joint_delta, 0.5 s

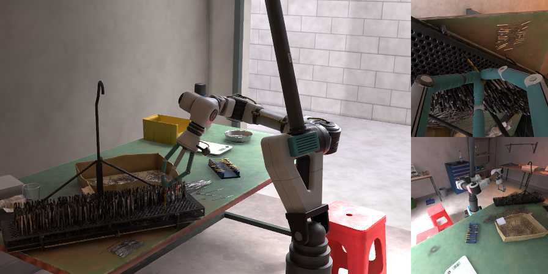R joints 117 -11 -74 99 -99 80 -141, 372 352 169, 16 47 -87, 26 83 50, 0, tips 0 -4 199, 8 4 199, -6 3 200. Torso joints 134. Base. Camera -1056 1460 843, 71 -65 -27, -67 -74 1

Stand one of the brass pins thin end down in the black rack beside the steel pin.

R495499492503493494504499t500501500i497499499m503499499
